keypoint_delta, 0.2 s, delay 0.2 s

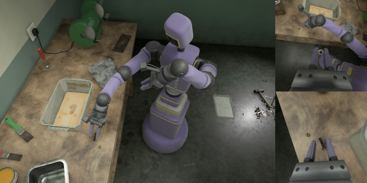R -208 881 430, -28 73 -62, -91 -1 41, 29. L 29 618 516, -67 72 15, 11 -10 99, 14. Camera 924, 0 79 62, 100 0 0

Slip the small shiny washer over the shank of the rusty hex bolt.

R501500501 L502501501498501485501498514
